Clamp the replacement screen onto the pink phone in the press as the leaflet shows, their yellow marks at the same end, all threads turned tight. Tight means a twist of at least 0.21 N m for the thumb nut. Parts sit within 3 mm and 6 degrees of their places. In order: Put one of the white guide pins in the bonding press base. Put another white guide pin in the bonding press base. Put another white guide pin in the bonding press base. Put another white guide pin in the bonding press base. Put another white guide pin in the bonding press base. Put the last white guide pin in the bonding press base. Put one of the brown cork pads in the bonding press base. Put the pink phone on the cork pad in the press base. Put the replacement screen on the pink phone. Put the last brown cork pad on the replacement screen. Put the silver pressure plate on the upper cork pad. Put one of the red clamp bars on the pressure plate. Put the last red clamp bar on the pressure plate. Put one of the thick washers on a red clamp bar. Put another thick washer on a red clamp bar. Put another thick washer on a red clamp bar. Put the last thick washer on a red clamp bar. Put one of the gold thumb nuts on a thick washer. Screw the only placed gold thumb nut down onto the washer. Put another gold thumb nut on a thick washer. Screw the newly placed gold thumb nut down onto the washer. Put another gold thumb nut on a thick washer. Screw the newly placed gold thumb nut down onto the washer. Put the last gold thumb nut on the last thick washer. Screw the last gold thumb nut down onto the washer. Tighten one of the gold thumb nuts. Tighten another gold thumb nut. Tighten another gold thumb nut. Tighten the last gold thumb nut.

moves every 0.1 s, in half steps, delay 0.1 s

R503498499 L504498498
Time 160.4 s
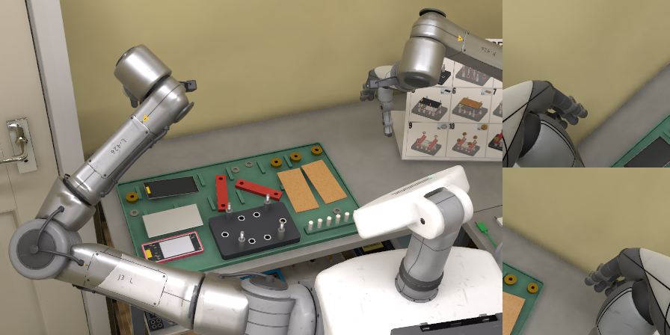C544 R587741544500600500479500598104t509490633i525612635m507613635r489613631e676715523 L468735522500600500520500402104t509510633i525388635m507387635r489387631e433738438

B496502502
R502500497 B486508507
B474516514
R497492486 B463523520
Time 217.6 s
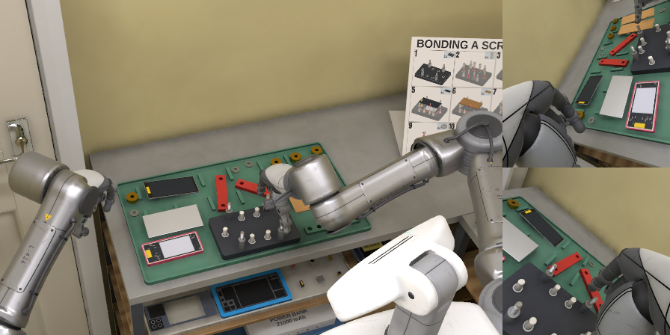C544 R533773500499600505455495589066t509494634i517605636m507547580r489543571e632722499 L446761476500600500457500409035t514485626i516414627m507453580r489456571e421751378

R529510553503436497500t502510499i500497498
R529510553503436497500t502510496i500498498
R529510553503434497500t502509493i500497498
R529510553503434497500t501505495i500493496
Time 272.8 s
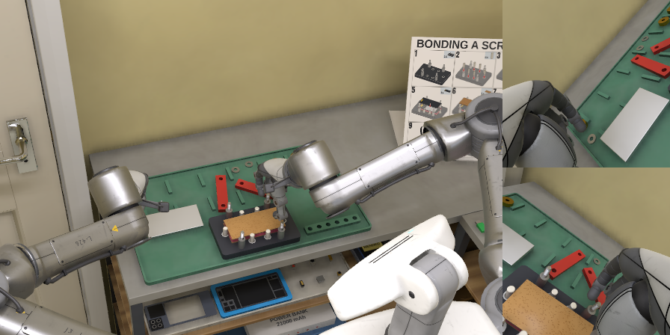C544 R536776508495600495454502589035t514515625i516586627m507547579r489543571e639709497 L468777497498600510508510401039t513488628i517411630m507453580r489457572e423712392

R615474540503468500500m500500501e624474459 L569544554513456500500
R615474540503468500500 L551538539510468500500
R613474539503468497500 L532532524507480501500
R615472540503468497500 L517522511504490501500
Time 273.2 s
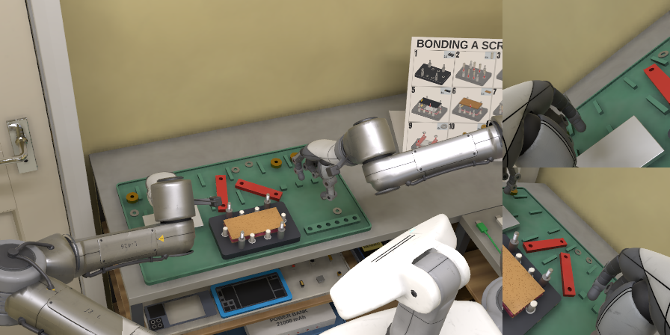C544 R557771517497600497436500577036t514515625i516586627m507547580r489543571e660705489 L478785506495599515531516406039t513488628i517411630m507453580r489457572e428721407

R613472541503468497500 L506510502502496501500
R612474540501468498500
R609476538503468500500e557478446
R597478536504470498500
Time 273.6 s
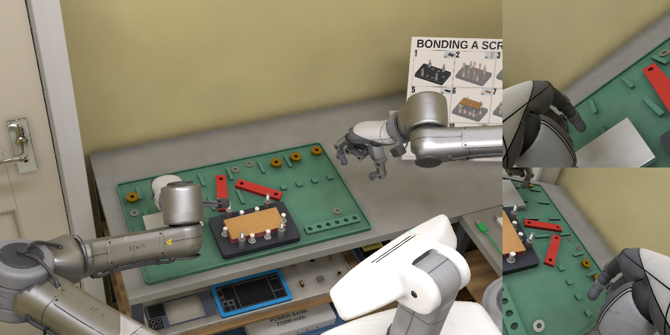C544 R585765527498600498418499557036t514515625i516586627m507547580r489543571e684699472 L480787507494599516534517408039t513488628i517411630m507453580r489457572e430725411

R582480529503476497500
R563484521501480496500
R547488515503486497500
R526492509501492498500
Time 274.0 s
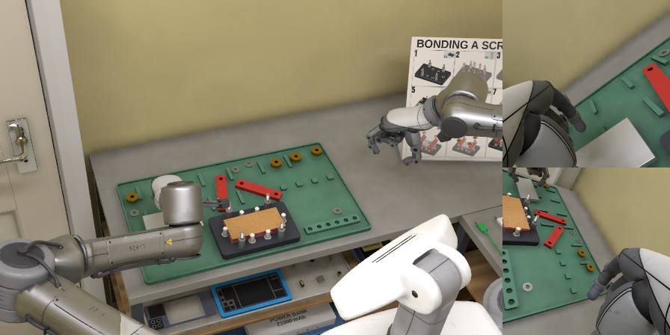C544 R600762533499600500410499544036t514515625i516586627m507547580r489543571e690698467 L480787507494599516534517407039t513488628i517411630m507453580r489457572e430725411

R512496502
hold
hold
hold
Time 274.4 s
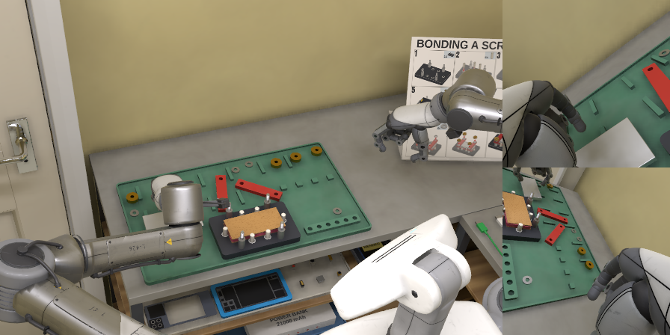C544 R601762534499600500410500543036t514515625i516586627m507547580r489543571e690698466 L480787507494599516534517407039t513488628i517411630m507453580r489457572e430725411

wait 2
L497498497
R497496497
hold
R500498497
